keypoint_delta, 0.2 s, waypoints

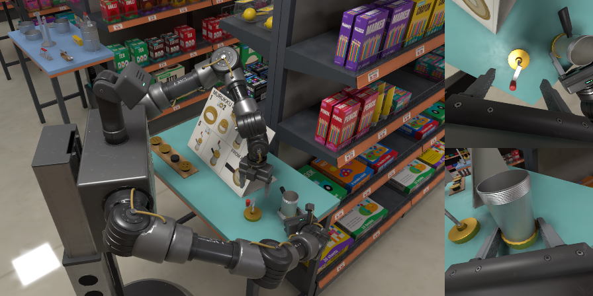R 256 1090 997, -27 34 90, 96 0 29, 67. L 118 970 1000, 0 100 0, 86 0 -50, 86. Base. Camera 1929, 0 62 79, 100 0 0

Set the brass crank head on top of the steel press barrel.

R500501500512501503487501496 L500518500 B500500500
